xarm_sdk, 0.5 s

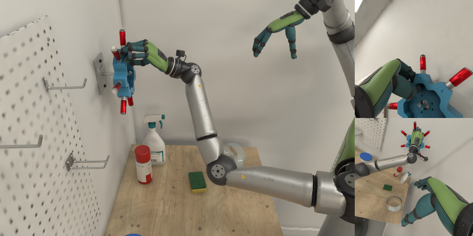R 391 0 579, 0 0 -100, 91 42 0, 96, tips 15 -12 123, 21 106 124, 4 106 125, -13 107 122, -28 104 102. L 763 313 584, 78 59 -19, 0 -31 -95, 16, tips 15 -26 124, 21 -54 125, 5 -58 125, -12 -69 121, -27 -60 109. Camera 131 860 888, 51 -66 -55, -79 -61 -1
right.set_servo_cartesian([391.1, 0.3, 578.7, 180.0, 0.0, 114.7])
right.set_gripper_position(850)
right.move_thumb(14.9, -12.0, 123.1)
right.move_index(21.1, 105.6, 124.2)
right.move_middle(3.9, 106.3, 125.3)
right.move_ring(-12.6, 106.7, 121.6)
right.move_little(-28.1, 104.4, 102.2)
left.set_servo_cartesian([762.9, 312.8, 584.1, -101.4, -13.9, -50.3])
left.set_gripper_position(138)
left.move_thumb(15.0, -25.7, 124.4)
left.move_index(20.7, -54.5, 125.2)
left.move_middle(4.7, -58.1, 125.0)
left.move_ring(-12.0, -68.8, 121.4)
left.move_little(-27.4, -59.8, 109.1)

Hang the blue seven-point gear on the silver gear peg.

right.set_servo_cartesian([390.8, 0.1, 578.8, 180.0, -0.1, 114.7])
left.set_servo_cartesian([794.3, 335.1, 582.4, -101.3, -14.0, -50.4])
left.set_gripper_position(6)
left.move_thumb(13.7, -60.2, 110.5)
left.move_index(20.2, -43.1, 120.3)
left.move_middle(4.5, -52.9, 122.9)
left.move_ring(-11.8, -64.6, 120.3)
left.move_little(-25.4, -56.7, 108.1)
